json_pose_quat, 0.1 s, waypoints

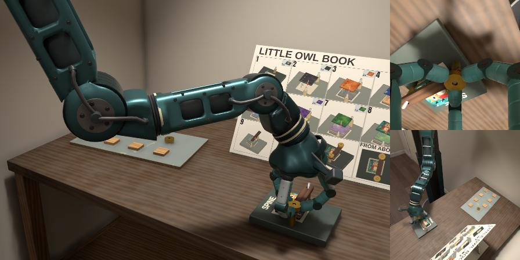R 470 -241 899, 5 -3 -100, -67 74 -5, 19, tips 0 -17 135, 15 9 135, -16 9 135. Base. Camera -104 -585 1330, 63 68 -39, 74 -67 2
{"arm": {"position": [0.470, -0.241, 0.899], "rotation": [0.017, -0.359, 0.933, -0.021], "gripper": 0.019, "thumb": [0.000, -0.017, 0.135], "index": [0.015, 0.009, 0.135], "middle": [-0.016, 0.009, 0.135]}, "base": [0.000, 0.000, 0.000]}

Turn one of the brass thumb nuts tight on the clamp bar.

{"arm": {"position": [0.470, -0.240, 0.899], "rotation": [0.018, -0.305, 0.952, -0.017], "gripper": 0.005, "thumb": [0.000, -0.003, 0.124], "index": [-0.006, -0.003, 0.118], "middle": [0.006, -0.003, 0.116]}, "base": [0.000, 0.000, -0.001]}
